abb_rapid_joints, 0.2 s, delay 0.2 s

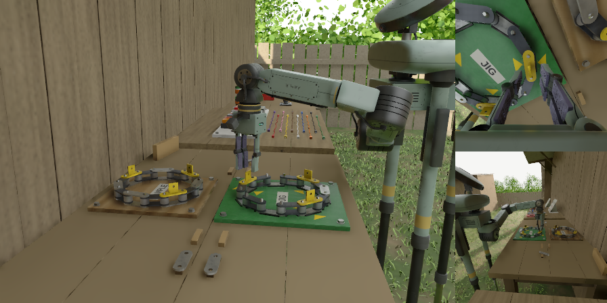R joints -80 110 76 102 67 98 -74, 650 197 91, 1 0 -100, 75 -67 1, 34. Torso joints 576. Base. Camera 705 1310 412, 0 -97 -25, -100 0 0
MoveAbsJ [-80.2,110.5,75.9,101.9,66.8,98.4,-74.2], vmax, fine, tool0;
g_MoveTo 34.2;
Set_torso [575.7];
Set_base [0.0,0.0,0.0];

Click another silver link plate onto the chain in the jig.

MoveAbsJ [-76.0,109.1,72.3,102.8,66.8,102.6,-51.0], vmax, fine, tool0;
g_MoveTo 34.0;
Set_base [-0.1,0.2,0.0];
